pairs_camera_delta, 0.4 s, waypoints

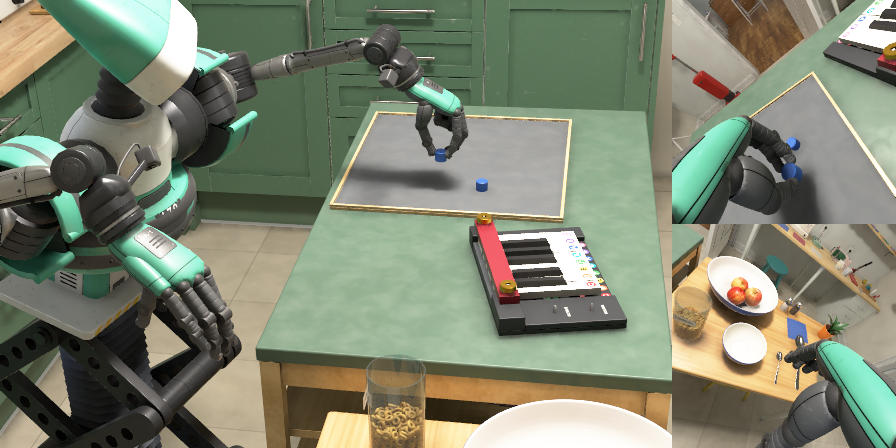R -176 122 1299, 5 89 46, 89 17 -42, 96, tips 15 -12 123, 21 106 124, 4 106 125, -13 107 122, -28 104 102. L 192 -137 2046, 4 88 46, -99 -2 13, 13, tips 15 -32 124, 24 -61 126, 5 -60 124, -10 -43 56, -22 -42 51. Base. Camera 915, -4 -89 -46

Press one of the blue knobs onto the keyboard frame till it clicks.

R: position x=+0 y=+0 z=+0 | L: position x=+34 y=+54 z=-109 rotation rx=+0.0 ry=+6.4 rz=+3.0 grip=-13 thumb thumb_x=+4 thumb_y=-21 thumb_z=-7 index index_x=-3 index_y=+15 index_z=-5 middle middle_x=+0 middle_y=+7 middle_z=-3 ring ring_x=+0 ring_y=+1 ring_z=+0 little little_x=+0 little_y=+0 little_z=+0 | base forward=+0 left=+0 turn_left=+0.0
